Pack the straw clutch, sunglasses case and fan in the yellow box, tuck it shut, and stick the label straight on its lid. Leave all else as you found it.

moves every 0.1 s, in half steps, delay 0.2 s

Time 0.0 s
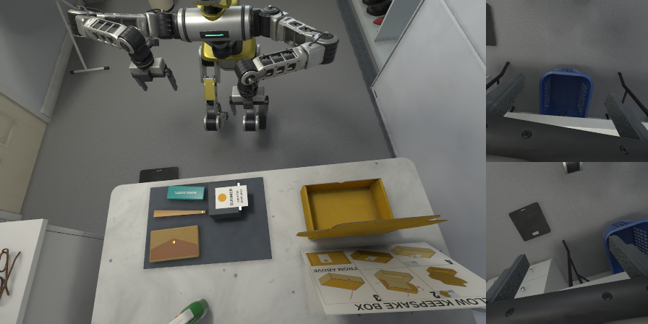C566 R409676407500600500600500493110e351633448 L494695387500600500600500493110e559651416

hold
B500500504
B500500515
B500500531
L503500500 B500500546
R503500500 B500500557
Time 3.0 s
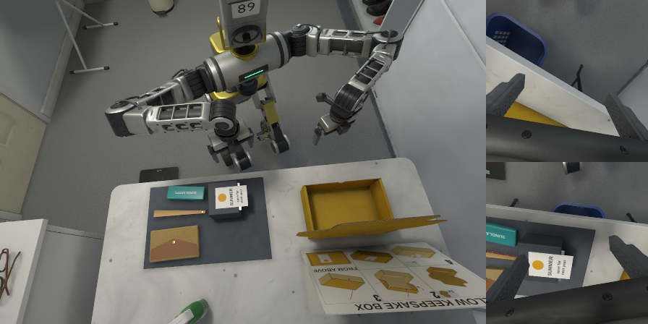C566 R482676333500600500591500541110e410633344 L566695354500600500591500541110e608651414

B527500500
B516500500
B506500499
B500500492
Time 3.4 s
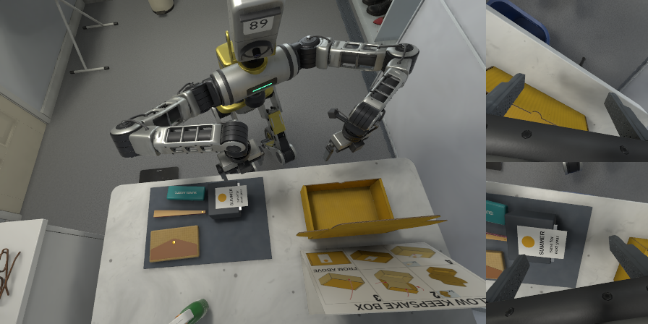C566 R488676320500600500591500541110e417633328 L572695341500600500591500541110e615651398

B499500480
R499500501 L497500500 B500500467
B501500456
R497500500 L499500499 B501500446
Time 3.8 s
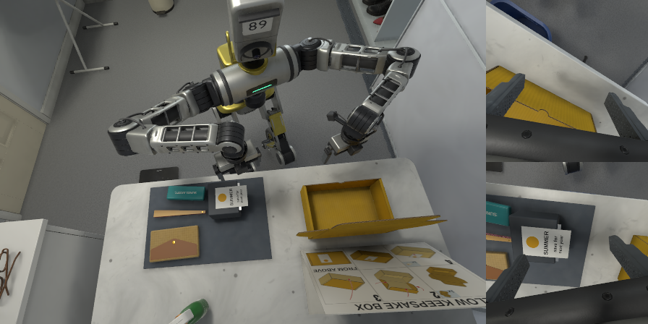C566 R484676319500600500593500537110e415633329 L569695337500600500593500537110e615651394

B500500437
L499500499 B500500431
B500500426
B500500423
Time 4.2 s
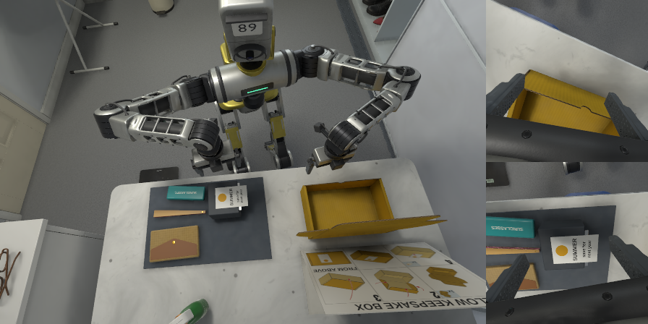C566 R467676322500600500598500521110e402633343 L554695325500600500598500521110e609651375

B500500423
B500500425
B500500429
B500500434
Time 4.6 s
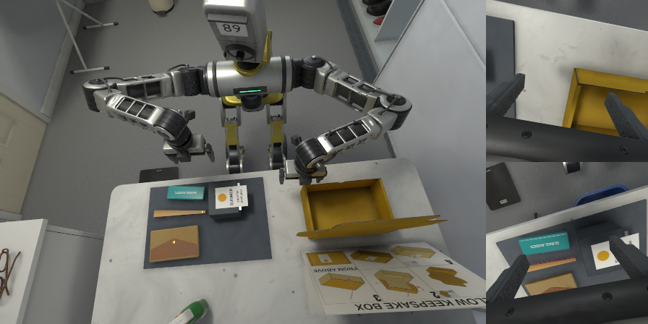C566 R446676331500600500600500498110e387633366 L531695314500600500600500498110e596651350

B500500442
B500500452
B500500463
B500500474
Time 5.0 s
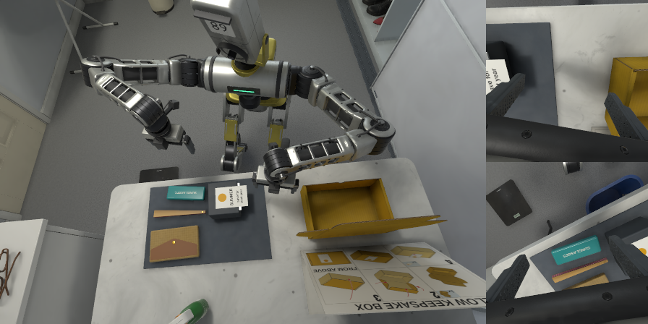C566 R430676342500600500598500479110e378633389 L511695310500600500598500479110e581651331

R501500499 L503500500 B500500486
hold
hold
hold
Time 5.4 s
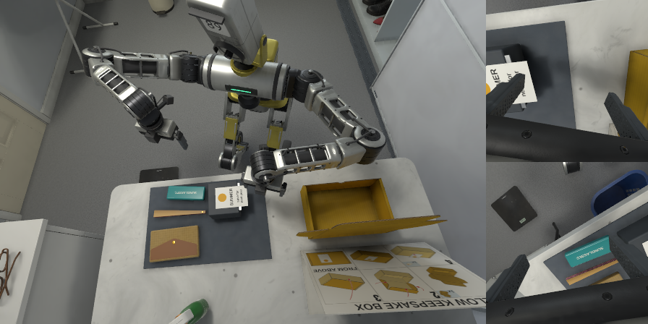C566 R425676347500600500596500473110e376633399 L504695309500600500596500473110e573651325

R500500500
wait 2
R550520487495512470460 L493498493499508499460
R601538475492524440460 L488498487496514496460
R615532470493530429460e480544496 L485498484495518494460
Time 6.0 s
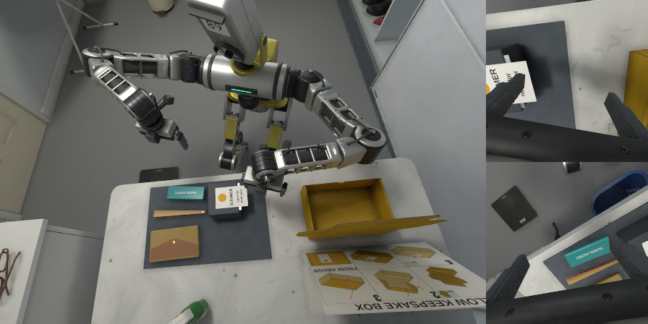C566 R426676346503600499596497472110e376633398 L504695309500600500596500472110e573651325

R612512473497532428476e481538503 L487496482495518494500
R601490475500534428500 L487496482496518496460
R588476473506536428500 L485496484496518496460
R574462469509538428500 L485496484495516497460
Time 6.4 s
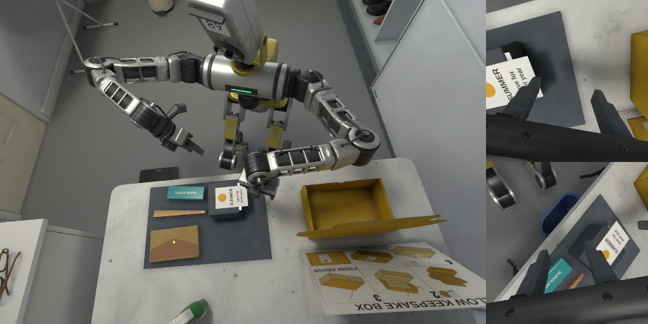C566 R450682340550586490574452453048e373641397 L501695305504600496591495460060e569650323

R562450464513538430500 L485496484495516497477
R546440459516538430500 L487496482495518494500
R533434452517540432500 L487496482495518494500
R515432444520540432500 L485496484496518496500
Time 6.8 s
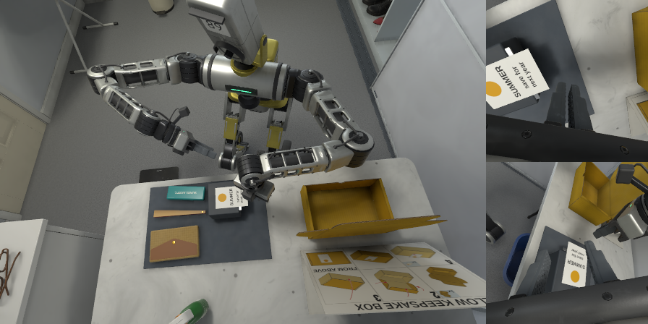C566 R464675335579557479533431436048e370650397 L498694302506600493586492450006e564650322

R498432438521538433500 L485498484496518496500
R480436429522540435500 L486498481496516496500
R468438424524540436500 L485496484496516496500
R455446419525542438500 L487496482493518495500
